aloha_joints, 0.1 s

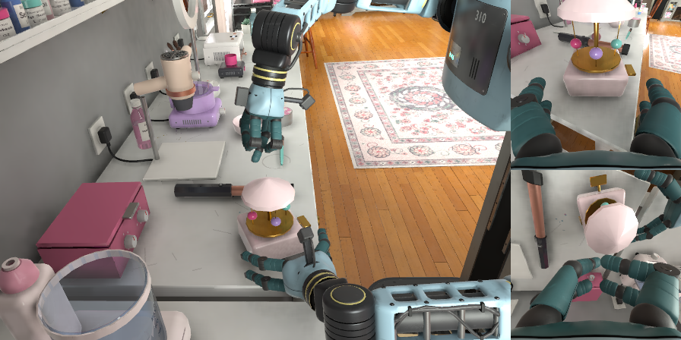R joints 102 -4 -101 67 -82 68 146, 522 130 972, 22 20 -96, -26 96 14, 0, tips 1 0 132, 19 13 105, -19 13 106, -19 -13 106. L joints -4 37 2 89 107 -69 4, 469 241 826, 37 -87 -34, -92 -39 0, 112, tips 19 75 126, 19 -75 126, -19 -75 126, -19 75 126. Torso joints 672. Camera 460 753 1341, 9 -84 -54, -100 -6 -7
[-0.068, 0.647, 0.037, 1.561, 1.873, -1.205, 0.070, 1.00, 0.019, 0.075, 0.126, 0.019, -0.075, 0.126, -0.019, -0.075, 0.126, -0.019, 0.075, 0.126, 1.776, -0.074, -1.770, 1.161, -1.438, 1.191, 2.556, 0.00, 0.001, 0.000, 0.132, 0.019, 0.013, 0.105, -0.019, 0.013, 0.106, -0.019, -0.013, 0.106, 0.672]

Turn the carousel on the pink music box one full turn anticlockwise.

[-0.016, 0.596, -0.037, 1.540, 1.816, -1.153, 0.080, 1.00, 0.019, 0.074, 0.127, 0.019, -0.074, 0.127, -0.019, -0.075, 0.126, -0.019, 0.074, 0.126, 1.748, -0.075, -1.793, 1.169, -1.460, 1.159, 2.569, 0.00, 0.001, 0.001, 0.132, 0.019, 0.013, 0.105, -0.019, 0.013, 0.106, -0.019, -0.013, 0.106, 0.672]
